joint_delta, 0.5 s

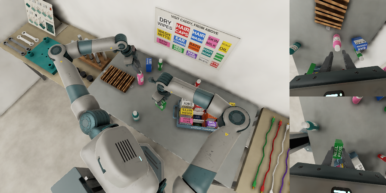R joints 99 -3 -93 102 -82 84 13, 445 153 968, 0 0 -100, 100 2 0, 32. L joints 124 82 -120 117 -78 72 -18, 508 429 986, 21 -27 -94, 78 62 0, 40. Torso joints 673. Base. Camera 116 -85 1890, 27 33 -90, 73 -68 -3

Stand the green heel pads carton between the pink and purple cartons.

R526654547554544562242498 L500500500499500500499500 B500500500
